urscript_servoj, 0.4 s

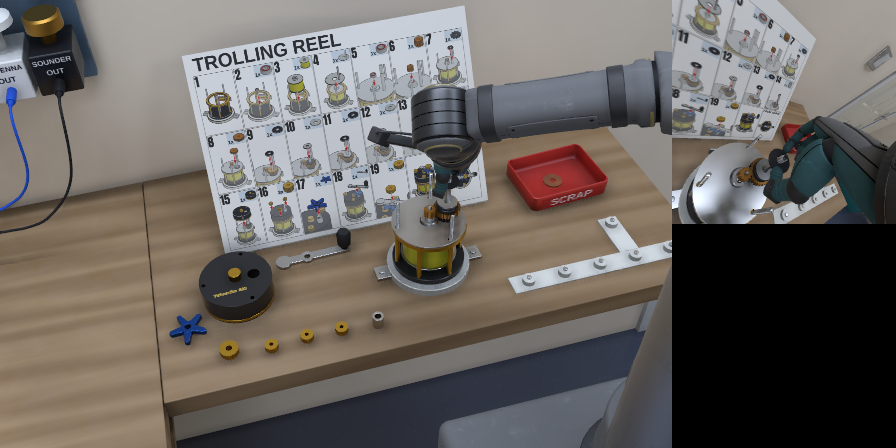R joints 48 61 88 117 -101 85 117, 490 65 974, 6 6 -100, 73 -69 0, 15, tips 14 20 91, 14 57 92, 5 38 53. Torso joints 578. Base. Camera -220 350 1658, 70 -13 -70, -23 -97 -6
servoj([0.8386, 1.0631, 1.5287, 2.0463, -1.7641, 1.4900, 2.0380])
rq_move(209)
set_thumb([0.014, 0.020, 0.091])
set_index([0.014, 0.057, 0.092])
set_middle([0.005, 0.038, 0.053])
set_torso([0.578])
set_base([0.000, 0.000, 0.0000])

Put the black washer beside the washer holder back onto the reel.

servoj([0.8049, 1.0942, 1.4414, 2.0629, -1.8282, 1.4521, 2.0973])
rq_move(255)
set_thumb([0.013, 0.026, 0.089])
set_index([0.016, 0.048, 0.088])
set_base([0.000, 0.000, 0.0001])
